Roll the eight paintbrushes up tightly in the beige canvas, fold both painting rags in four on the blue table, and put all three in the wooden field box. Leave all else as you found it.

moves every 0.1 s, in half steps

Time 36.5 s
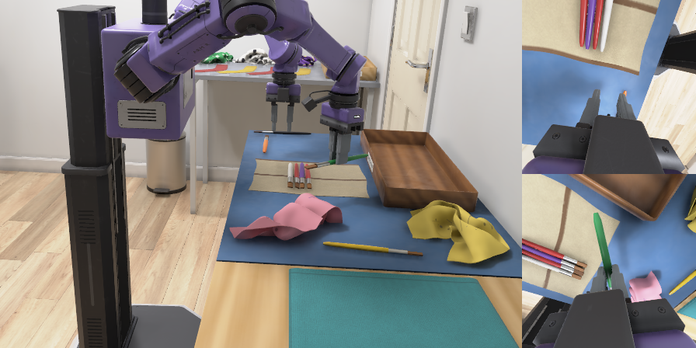C519 R547596559500600500559499419013e493507504 L517601638500600491400500505032e475485682

R466496567501456502500 L465522591513500499500e469492525
R466500567501456502500 L466530588513500499500e476492513
R467504566500456500500 L467538587513500499500e486494505
R466508564500456500500 L470548579
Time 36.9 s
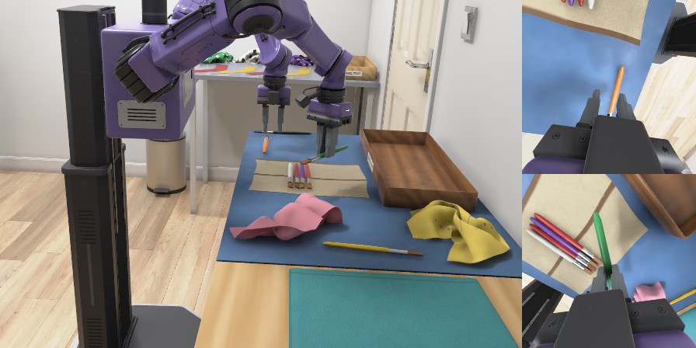C519 R541596571500600500577500437013e496507508 L511606653500600498400500505032e471484685

R466510561500456500500 L474556568
R467514560500456500500 L481558551503500500500
R469518559501456502500 L486556536
R472522556503454500500 L493544519
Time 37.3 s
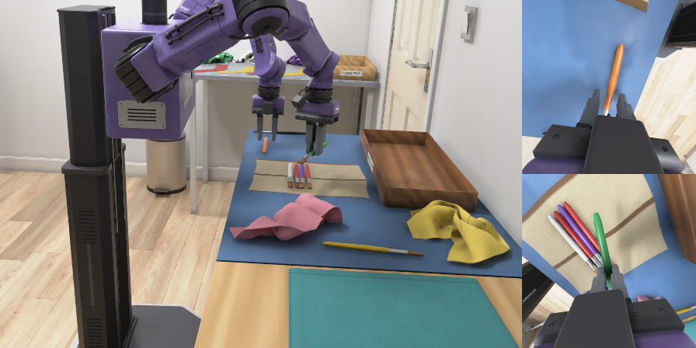C519 R535599581500600499591500459013e499508513 L508615661500600499400500505032e474486685

R474524552503454500500 L497532508
R474528546502456499500e524524524
R476532542500458500500e524528524
R478536538500462500500
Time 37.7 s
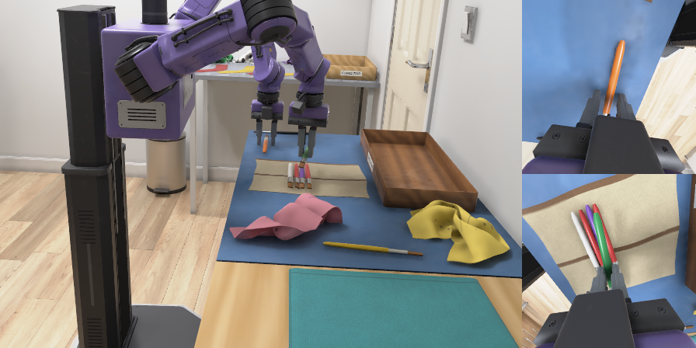C519 R531604589500600500599500484013e503512518 L507618662500600500400500505032e478488683

R482542534500468500500
R487546527500480500500 L500500500
R490548519
R494542511
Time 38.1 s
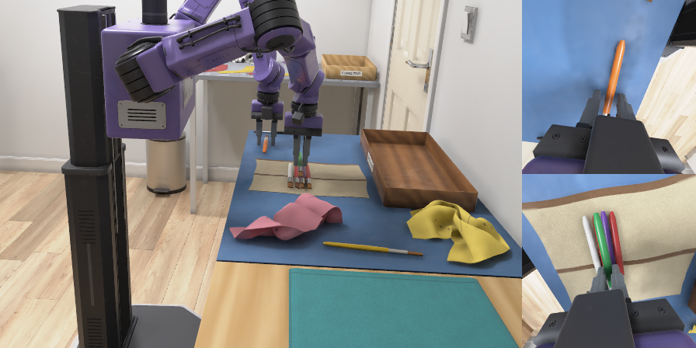C519 R528612593500600499600500495013e506516523 L507618662500600500400500505032e478488683

R497530505
R498516501502500499500
hold
hold
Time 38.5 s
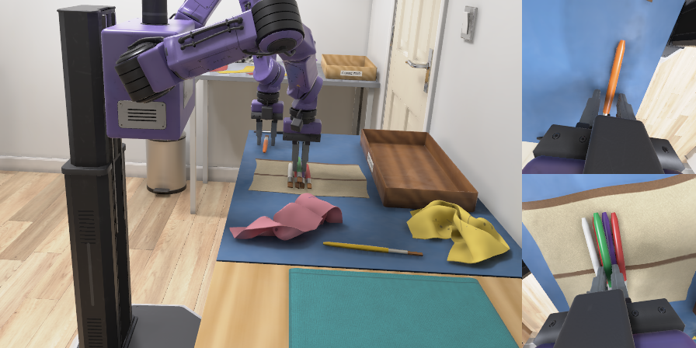C519 R528615594500600500600500495013e507518524 L507618662500600500400500505032e478488683

R500500500
hold
hold
R500500500500500500511 L500500500500500500497
hold
